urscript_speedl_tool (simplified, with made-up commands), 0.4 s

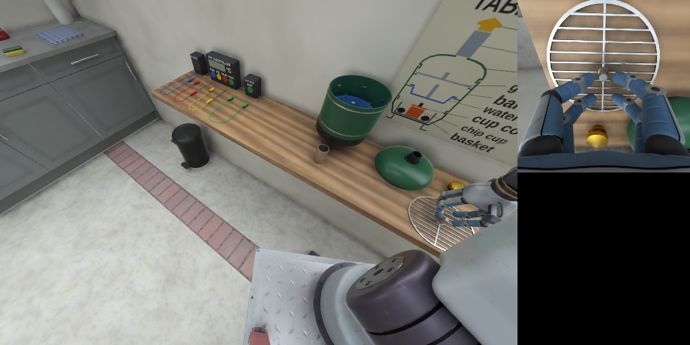R 590 523 206, 0 100 0, -80 0 60, 25, tips 18 -20 146, 18 21 147, -18 20 146, -18 -20 146. Camera 559, 0 82 57, 100 0 0

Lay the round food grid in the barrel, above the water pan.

speedl(in_tool([0.000, 0.000, 0.025, 0.00, 0.00, -0.02]), a=5)
rq_move(226)
set_thumb([0.000, 0.013, 0.000])
set_index([0.000, -0.016, 0.000])
set_middle([0.000, -0.011, 0.000])
set_ring([0.000, 0.011, 0.000])
